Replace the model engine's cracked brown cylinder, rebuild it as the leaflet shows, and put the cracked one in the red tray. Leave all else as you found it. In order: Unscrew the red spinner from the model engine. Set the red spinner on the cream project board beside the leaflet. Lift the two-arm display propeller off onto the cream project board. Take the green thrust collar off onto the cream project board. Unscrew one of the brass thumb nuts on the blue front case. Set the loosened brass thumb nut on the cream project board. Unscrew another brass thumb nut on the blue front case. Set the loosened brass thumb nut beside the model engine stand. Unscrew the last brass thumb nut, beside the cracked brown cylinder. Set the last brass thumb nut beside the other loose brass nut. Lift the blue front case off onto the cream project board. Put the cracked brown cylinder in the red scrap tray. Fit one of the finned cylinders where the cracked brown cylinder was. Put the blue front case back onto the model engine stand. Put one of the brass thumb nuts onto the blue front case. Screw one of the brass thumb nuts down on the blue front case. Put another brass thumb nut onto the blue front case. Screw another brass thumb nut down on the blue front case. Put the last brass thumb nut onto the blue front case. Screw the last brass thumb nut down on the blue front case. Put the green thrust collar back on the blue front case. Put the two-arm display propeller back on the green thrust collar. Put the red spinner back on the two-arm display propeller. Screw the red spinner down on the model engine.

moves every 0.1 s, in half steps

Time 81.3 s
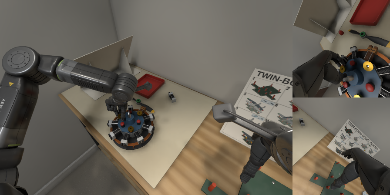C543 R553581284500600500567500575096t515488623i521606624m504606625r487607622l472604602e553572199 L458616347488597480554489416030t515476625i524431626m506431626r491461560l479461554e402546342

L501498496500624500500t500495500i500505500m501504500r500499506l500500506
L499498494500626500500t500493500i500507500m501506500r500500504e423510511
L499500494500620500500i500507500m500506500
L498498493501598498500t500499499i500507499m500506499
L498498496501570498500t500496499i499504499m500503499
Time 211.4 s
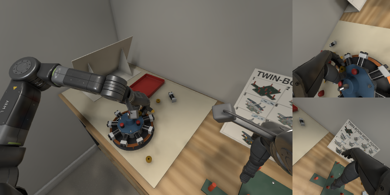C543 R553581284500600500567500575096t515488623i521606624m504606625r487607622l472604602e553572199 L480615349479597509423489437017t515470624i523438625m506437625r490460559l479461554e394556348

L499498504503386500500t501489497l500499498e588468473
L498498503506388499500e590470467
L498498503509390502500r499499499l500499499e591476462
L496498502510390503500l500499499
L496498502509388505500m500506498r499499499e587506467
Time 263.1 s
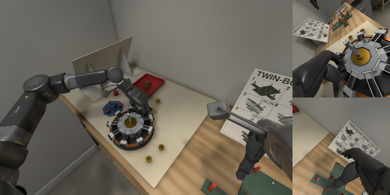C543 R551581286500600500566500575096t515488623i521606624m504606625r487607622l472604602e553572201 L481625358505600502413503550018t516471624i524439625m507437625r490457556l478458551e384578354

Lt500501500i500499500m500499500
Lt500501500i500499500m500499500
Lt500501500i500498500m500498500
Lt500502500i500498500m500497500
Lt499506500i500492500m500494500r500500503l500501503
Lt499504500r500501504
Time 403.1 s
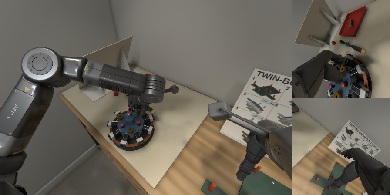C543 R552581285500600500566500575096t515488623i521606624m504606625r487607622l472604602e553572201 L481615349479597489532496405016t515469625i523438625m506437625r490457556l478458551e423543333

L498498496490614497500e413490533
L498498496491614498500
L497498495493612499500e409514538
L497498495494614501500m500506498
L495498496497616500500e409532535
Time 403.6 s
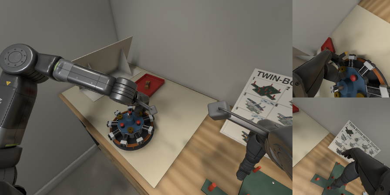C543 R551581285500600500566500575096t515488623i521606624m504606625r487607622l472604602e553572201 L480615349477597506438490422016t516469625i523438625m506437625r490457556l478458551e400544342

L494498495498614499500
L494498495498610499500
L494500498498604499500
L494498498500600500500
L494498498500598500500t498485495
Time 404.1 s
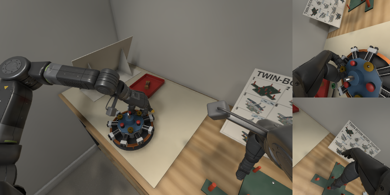C543 R551581286500600500566500575096t515488623i521606624m504606625r487607622l472604602e553572201 L480615349491597521401490503016t516469625i523438625m506437625r490457556l478458551e383557349

L494498498500598500500e493566522
L494498501500602500500e510580523
L494500501502608501500t498486496
L494498501500598500500t499493498i500503499m500502499
L497498500500576500500t500501500i500499500m500499500
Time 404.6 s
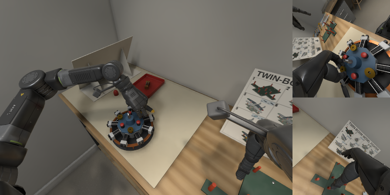C543 R551581286500600500566500575096t515488623i521606624m504606625r487607622l472604602e553572201 L480615349511597520439490578017t515470625i523439625m506437625r490457556l478458551e386573354

L498498499502530501500t500501500
L500498497502482501500t500501500i500498500m500498500e491490498
L500498497502438501500t499501500i500498500m500497500
L501498498502412501500t499503500i500496500m500496500
L504498498502398501500t499504499i500495500m500496500r500502504l501502502e472458491
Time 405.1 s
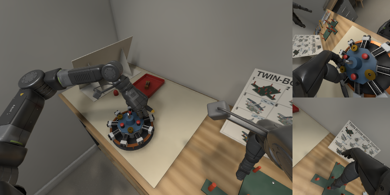C543 R551581286500600500566500575096t515488623i521606624m504606625r487607622l472604602e553572201 L480615349508597522430490570022t516472625i524436625m506434625r490457556l478458551e384571353

L504498498500398500500t499503499m500498500r500501504l500501503
L504498498498400499500t500501500r500502507l500502506
L504498498498402499500l500501504e520456488
L503498500500400500500t500499500r500500503l500500502
L502496501500396500500r500500502l501500502e553448481
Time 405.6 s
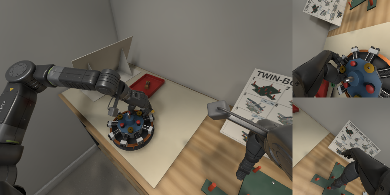C543 R551581286500600500566500575096t515488623i521606624m504606625r487607622l472604602e553572201 L480615349486597518402489482029t515475625i524431625m506432625r490460563l478460557e386559350

L502498501500390500500r500500502
L503496502501386498500
L502498504503386500500r500500501l500500501e588466473
L499498504504386501500r500500501l500500501
L499498502507384501500e596482466
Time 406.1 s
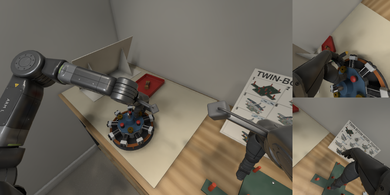C543 R551582285500600500566500575096t515488623i521606624m504606625r487607622l472604602e553572201 L480615350477597500460491409028t515475624i524431625m506432625r490460566l479461559e405550344

L497498500509386502500
L497498500509386505500e588502465
L496500502508386506500
L496498502506386505500t500495500i500505500m500505500
L494500501503386505500e563530478
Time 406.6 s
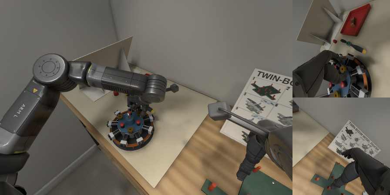C543 R552582285500600500566500575096t515488623i521606624m504606625r487607622l472604602e553572201 L480615349481597485555498417026t515474624i524432626m506433625r490460566l479461559e426552337

L493498502502396504500t500495500i500506500m500505500e554512471
L494498501502418501500t500496500i500506500m500505500e541498471
L496496502501446498500t500501500i500500499m500505500e524498483
L497496500500476500500t501497499i500502499m500501499
Lt502491498i499505499m500503498r500500499l500500499
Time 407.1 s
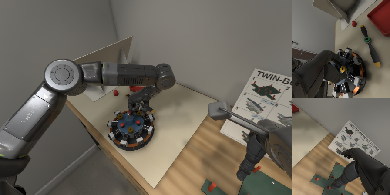C543 R551581285500600500566500575096t515488623i521606624m504606625r487607622l472604602e553572200 L480615350492597478594500465020t514472625i524437625m506437626r490460566l479461559e434552332

L497500500500500500500t502485496i499507498m500505497r500500497l500500497
Lt502484495i498508498m500507497l501500497
L497498500498502499500r500500497
L497498500498520499500t503485496i499508498r500500497l501499498
L498500499500544500500t503486496l500500498e495480491
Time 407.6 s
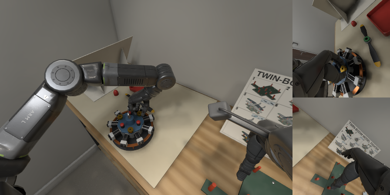C543 R552582285500600500566500575096t515488623i521606624m504606625r487607622l472604602e553572200 L480615349491597477592500461017t514469624i524437626m506438625r490460562l479460556e434552332

L501498498501574498500r500500497l500500498
L501498498500598497500r500500497l500500498
L501498498497612495500
L500500497493614492500r500499497l500499498e431466520
L500498497491612493500
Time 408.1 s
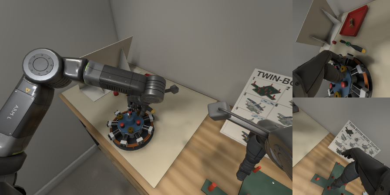C543 R551581285500600500566500575096t515488623i521606624m504606625r487607622l472604602e553572201 L480615349479597489534497406017t515470624i524437626m506438625r491459558l479460553e423544333

L500498497491614495500
L500500497491614498500t501485496r499499499l500499499e412500535
L501500496491614498500
L499498494493614499500
L498500493497614500500r500498499e410534536
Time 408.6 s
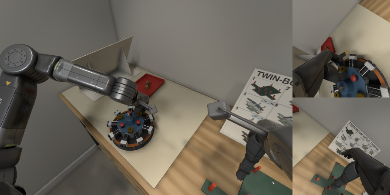C543 R551581286500600500566500575096t515488623i521606624m504606625r487607622l472604602e553572201 L480615349477597505440490421017t515470625i524438625m506439624r490458556l478458551e400545342

L496500492500612500500
L496498492500610500500
L495500493498606499500e442552525
L494500495498602499500e456558524
L494498495500596500500e477570525
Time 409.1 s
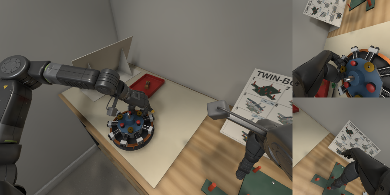C543 R551581286500600500566500575096t515488623i521606624m504606625r487607622l472604602e553572201 L480615349491597521400490502017t514470625i524438625m506439624r490457556l478458551e383556349

L495500496500596503500
L494500498500600503500e511574521
L494498498500608500500m500504499
L493500499500600500500t501492498i499503499m500502499
L494498498500580500500t500501500i499500500m500500499
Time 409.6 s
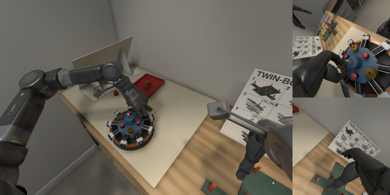C543 R551581286500600500566500575096t515488623i521606624m504606625r487607622l472604602e553572201 L480615349510597521437490577017t515470625i524438626m506439625r490457556l478458551e386573354

L497498498500536500500i500499500m500499500
L498500496500488500500t500501500i500498500m500498500
L498498499502442501500t500501500i501497500m500497501e471476495
L501498498502412501500t500502500i500496500m500496500
L504496498500398500500t500503499i500496500m500495500r500501502l500501501
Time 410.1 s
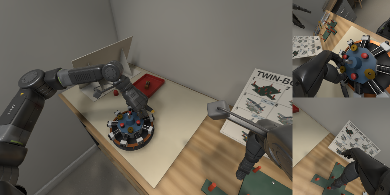C543 R551581286500600500566500575096t515488623i521606624m504606625r487607622l472604602e553572201 L480615349506597523425489565024t514474625i524434626m506435625r490457556l478458551e384570353

L504498498500398500500t500502499m500496500r500502506l501502505
L503498500500400500500m500498501r500502504l500501504e503452487
L503498500501402498500t501500500r500502506l500501503
L504496498501400498500r500501505l501502503
L503498500498396499500r500501505e552452482
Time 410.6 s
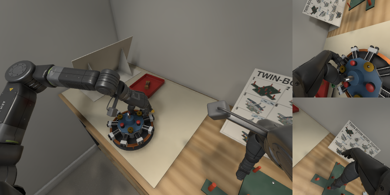C543 R551581285500600500566500575096t515488623i521606624m504606625r487607622l472604602e553572201 L480615349486597519402489484029t515475624i524432626m506432626r490460563l478461556e385560350

L503498502498390499500t500499500r500500502l501501502
L502498504500386500500r500500501l500500501
L500496503503386500500e588464473
L500496503506384499500l500499501
L499496502507384501500e594478465
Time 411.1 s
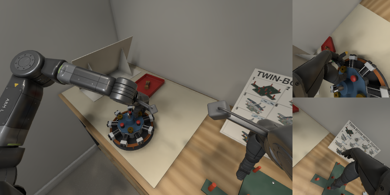C543 R551581285500600500566500575096t515488623i521606624m504606625r487607622l472604602e553572201 L480615349477597501458491410028t515475624i524432626m506432626r490460566l479462558e404550344

L499500502507384501500l500499501
L499498502508386503500
L496500502508388506500e585516470
L496498502507386508500t500496500i500505500m500505500
L494498501505386507500i500506500e567530476
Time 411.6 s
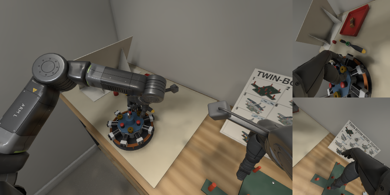C543 R552581285500600500566500575096t515488623i521606624m504606625r487607622l472604602e553572201 L480615350481597486554498416026t515474624i524433626m506433626r490460566l479461559e426551337

L494500501502394504500t500496501i500506500m500506500e553520475
L493500502502416501500t500496501i500506500m500506500e538502474
L496496502500442500500t500498500i500501500m500501500e524494476
L496498499500472500500t501495498i499503499m500503498
L498498499t502489496i498505498m500505497r500500497l500500498
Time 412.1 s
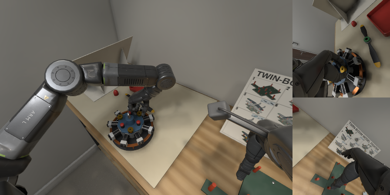C543 R551581285500600500566500575096t515488623i521606624m504606625r487607622l472604602e553572201 L480615350491597477594500465019t514471625i524437626m507436626r490460566l479461559e434553331

Lt502486495i498508497m499508496l501500497
Lr500500497
Lr500500497l501499497
L497496498498518499500r500500497
L498496499498542499500r500500497l500500498
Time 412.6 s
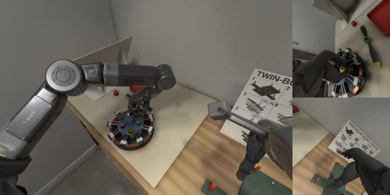C543 R552581285500600500566500575096t515488623i521606624m504606625r487607622l472604602e553572201 L480615350490597477592500462016t515469624i524438625m506437625r490460561l479460555e434552331

L500496497500572497500t501488497r500500497l500500498
L500496497500596497500e464460500
L500496497497610495500r500499498l500499498
L500496497495612493500
L498498496492612494500e422474525
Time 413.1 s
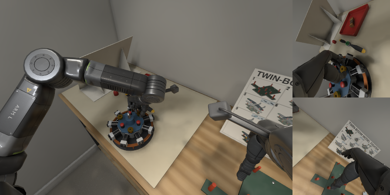C543 R552581285500600500566500575096t515488623i521606624m504606625r487607622l472604602e553572201 L480615349480597487545497411017t516469624i524438625m505438625r490460558l479459552e423544333

L498498496491612495500t499487496r499499499l500499499
L498496496490614497500
L498496496491614498500e410512536
L498498496496612499500m501506498r500499499
L497498495497614500500
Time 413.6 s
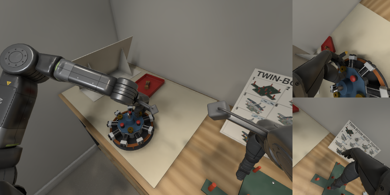C543 R551582286500600500566500575096t515488623i521606624m504606625r487607622l472604602e553572201 L480615349477597505441490420017t515470624i524438625m506438625r490458557l478458551e401544341

L495496493498612499500e416540533
L495498493500612500500t499488496i499506498m500505498r500499499e425544527
L494498495500606500500t499487496i499507498e441546523
L495498496500600500500
L495496496500596500500e473572527
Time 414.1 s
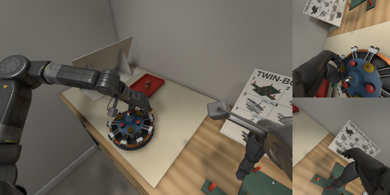C543 R551581286500600500566500575096t515488623i521606624m504606625r487607622l472604602e553572201 L480615349490597521401490501017t515470624i524438625m506438625r490457556l478458551e383556348

L494498498500596500500
L493498499500600500500t500486496e508576522
L493496499502606501500t499488497i499505499m500504499
L494498501500600500500t500494498i499503499m500502499
L496498499500582500500t500501500i500501500m500501500
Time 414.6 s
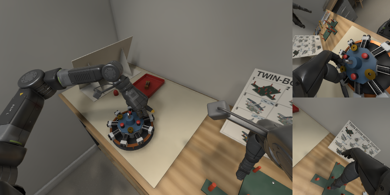C543 R551581286500600500566500575096t515488623i521606624m504606625r487607622l472604602e553572200 L480615349510597521436490576017t515470624i524438625m506437625r490457556l478458551e386572354

Lt500501500i500499500m500499500
L498498499502492501500t500501500m500498500
L500498497502446501500t499501500i500498500m500497500
L501498498502414501500t500502500i500497500m500497500e462468493
L504496498501400498500t500503500i500496500m500497500
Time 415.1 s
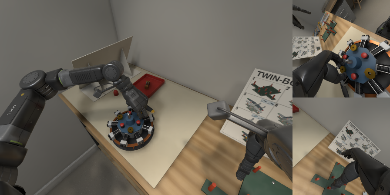C543 R551581285500600500566500575096t515488623i521606624m504606625r487607622l472604602e553572200 L480615349506597522426489566023t515473624i524435626m506434625r490457556l478458551e384571353

L504498498501400498500t500502500i500498500
L504496498498402499500i500498500r500501504l500502502
L502498497498404499500m500499500l501502503e516454487
L503498500500402500500r500502507l501502505
L503498500500398500500l500500504
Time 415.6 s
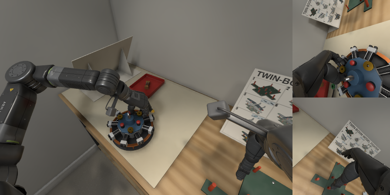C543 R551581286500600500566500575096t515488623i521606624m504606625r487607622l472604602e553572201 L480615349487597519401489488028t515475624i524432626m506432625r490459560l479461554e385560350

L503496502500392500500r500500503l500500502e566454481
L503496502500388500500r500500502l500500502
L500496503501384498500r500500502l501501502e588462473
L500498503504384498500l500500502
L498498503507384501500r500500502l500500502e594480468
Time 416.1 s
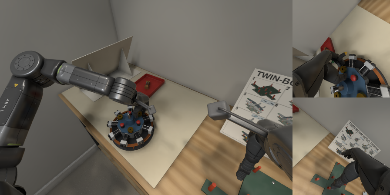C543 R551581285500600500566500575096t515488623i521606624m504606625r487607622l472604602e553572201 L480615349478597501455491411028t515475624i524432626m506432625r490459565l479461558e403550345

L499500502508386503500
L497498500508386503500e591498465
L497500500509388505500
L496498502508386506500t500496500i499504500m500503500
L495500503505386507500t500495500i499506500m500505500e569532478
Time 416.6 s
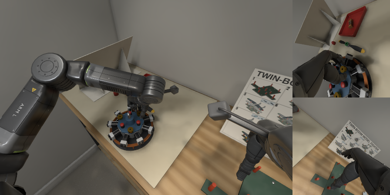C543 R552581285500600500566500575096t515488623i521606624m504606625r487607622l472604602e553572201 L480615349481597486550498414026t515474624i524433626m506432625r490459566l478461560e425551337

L495498503502392504500t500495500i500506500m500505500e554518474
L494498501502410501500t500495500i500506500m500505500e542504472
L494498501500436500500t501500500i500501500m500505500e527498478
L496496499500466500500t502495499i499503499m500502499r500500499l501500499
Lt502489497i499505498m500504498r500500497l501500498
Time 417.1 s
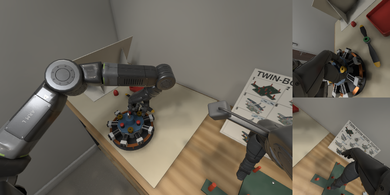C543 R552581285500600500566500575096t515488623i521606624m504606625r487607622l472604602e553572201 L480615350491597478593500463020t514472625i524438626m506437626r490459566l478461560e434553332

L498500499t502484495i499508497m500507496l501500497
Lr500500497
Lt500488497i499507498m499507497r500500497l501500497
L496498499498514499500t500490498m499506498r500500497
L498498499498536499500r500500497l500500498
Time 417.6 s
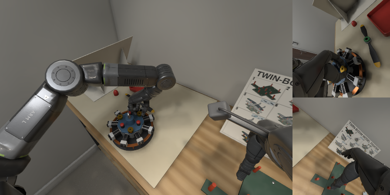C543 R552582285500600500566500575096t515488623i521606624m504606625r487607622l472604602e553572201 L480615350491597478593500463017t515470624i524438625m506437625r490460561l480461555e434553332

L500498497500566497500r500500497l500500498e485470493
L501498496500592497500t500488496m500506497l500500498
L501498496498608496500t501487496i498508498m500507497r500499497l500499498
L498498496497612495500t501485496m500508497e436464516
L498498496492614494500l500499499
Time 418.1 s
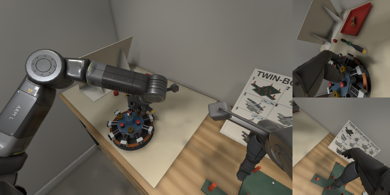C543 R552581285500600500566500575096t515488623i521606624m504606625r487607622l472604602e553572201 L480615349480597488539497408017t515470624i524439626m506437625r491459557l479460552e424544333

L498498496491612495500r499499499l500499499e418484530
L498500496490612497500t500485495
L498500496491612498500e407508537
L497500495493612499500m500507497r500499499l500499499
L497498495497614500500e410530536
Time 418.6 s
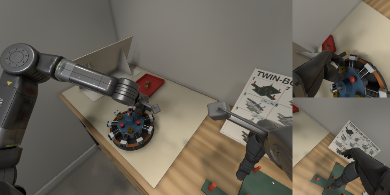C543 R551582285500600500566500575096t515488623i521606624m504606625r487607622l472604602e553572201 L480615349477597502454490412017t515470625i524439626m506438625r490458556l478459551e402544341

L495498493498614499500
L494500495500610500500
L494500495500608500500e435548525
L494498498500602500500
L494498498499598502500t499485495e467566525
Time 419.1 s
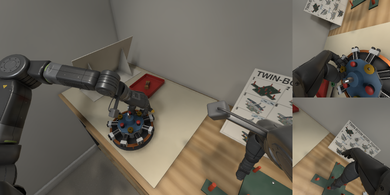C543 R551582286500600500566500575096t515488623i521606624m504606625r487607622l472604602e553572201 L480615349488597520401490489017t515470625i524439626m506438625r490457556l478458551e384555348

L494500498499596502500
Re500500500 L493500499500598500500e504574524
L493498499500604500500
L493498502500604500500t499490498i500504499m500503499
L496498502500586500500t500499500i500501500m500501500
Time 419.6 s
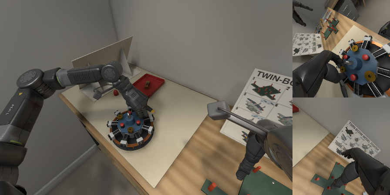C543 R551581286500600500566500575096t515488623i521606624m504606625r487607622l472604602e553572201 L480615349509597521434490574017t515470624i524439626m507438625r490457556l478458551e385572353

L497498500501552498500t500501500i500499500m500499500
L498498499503502500500t500501500i499498500m500499500
L500498497502456501500t499502500i499498500m500498500
L501498498502420501500t500502500i500498500m500497500
L503500500502402501500t500504500i500494500m500495500r500501502l500501502e469462491
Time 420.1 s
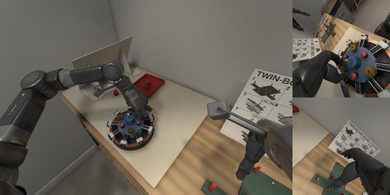C543 R551581286500600500566500575096t515488623i521606624m504606625r487607622l472604602e553572201 L480615349507597522429490570023t515474625i523436626m507435625r490457556l478458551e385572353

L504498498501398498500t500502500m500495500r500501504l500501503
L504496498501402498500i500496499m500498500r500503505l501502506
L502498497498404499500t500499499i500499499r500501506l500501504
L503498500498402499500e528454487
L503498500500398500500i500501500r500499503l500500502
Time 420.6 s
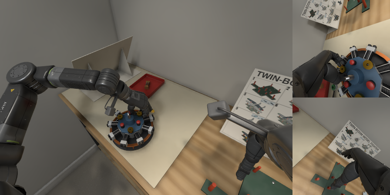C543 R551581286500600500566500575096t515488623i521606624m504606625r487607622l472604602e553572201 L480616349488597519401489491029t515475624i523431625m507431625r490460563l478460556e384561351

L504496501500394500500r500500502e563452481
L503498502500388500500r500500502
L502498504501386498500l501500501e585460473
L500496503503384500500r500500501
L499496502506384499500l500500501
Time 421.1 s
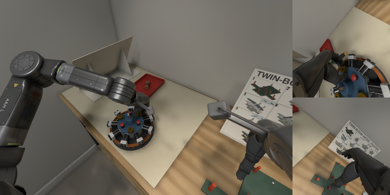C543 R551581286500600500566500575096t515488623i521606624m504606625r487607622l472604602e553572201 L480615349477597502451490414028t515474624i523432625m507432625r490459566l479460558e402550345

L497500500507384501500e594486465
L496500502509386505500l500501501
L498496503509386505500
L496498502508386506500t500499500i500502500m500502500
L496500502505386507500t500497500i500504500m500505500e570530476
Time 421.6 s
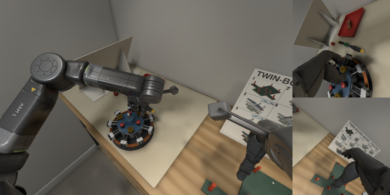C543 R552581285500600500566500575096t515488623i521606624m504606625r487607622l472604602e553572201 L480615349481597487547497412027t515474624i523432625m507432625r490460566l478461560e424551337

L493500502503390505500i500504500e561522474
L494498501500408503500t500497500i500504500m500505500e546504470
L494498501500430500500t500497500i500504500m500499500e531498476
L497494500501460498500t500502500i500505500m500498500
Lt501497499i500502499m500503499
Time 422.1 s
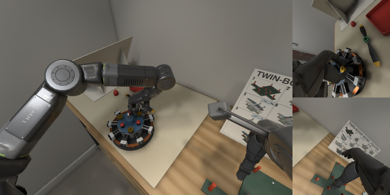C543 R552582285500600500566500575096t515488623i521606624m504606625r487607622l472604602e553572201 L480615350491597478594500465021t514472624i524437626m507435625r490460566l478461560e434553332

L497498500t501492498i499503498m499506498r500500497l501499498
Lt501495499i499502499m500504499
Lt501494499i499503499m500503499r500500497l501500497
L498498499500510500500t501492499i499504499m500504499r500500497l500500498
L498500499500532500500r500500497l500500498
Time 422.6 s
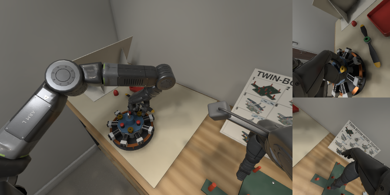C543 R552581285500600500566500575096t515488623i521606624m504606625r487607622l472604602e553572201 L480615350491597478593500463019t515470624i523437625m506437625r490460562l479461556e434553332

L498500499498560499500t501492498i500505499m500505499r500500497l500500498e488476496
L498500499498588499500m500505498r500500497l501499498
L500500497498604496500t500492498l501499498
L500500497497612495500t500490497r500499497l500499498e439462513
L500498497492612494500t500489497i499506498m500505498l500500498
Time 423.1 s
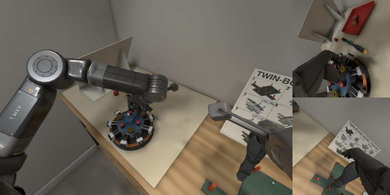C543 R552582285500600500566500575096t515488623i521606624m504606625r487607622l472604602e553572200 L480615349480597488543497410018t515471624i524438625m506438625r490459558l479459553e425545333

L498498496491612495500t500487496m500506498l500499498
L498500496491612495500r499499499e413494533
L498500496491614498500l500499499
L497498495493614499500r499498499
L497498495496614499500e409532538
